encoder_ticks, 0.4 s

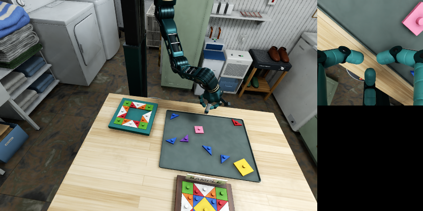R joints 60 49 69 39 -102 118, 414 -436 74, -1 0 -100, -96 -29 1, 24, tips 0 -20 137, 17 10 136, -18 10 136. Torso joints 603. Base. Camera 225 -1079 732, -9 68 -73, 98 18 4
2726,2600,2829,2496,882,3388,24,0,-20,137,17,10,136,-18,10,136,603,0,0,2048

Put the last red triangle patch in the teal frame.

2698,2604,2821,2414,1004,3543,24,0,-20,137,18,10,136,-18,10,136,603,0,0,2048
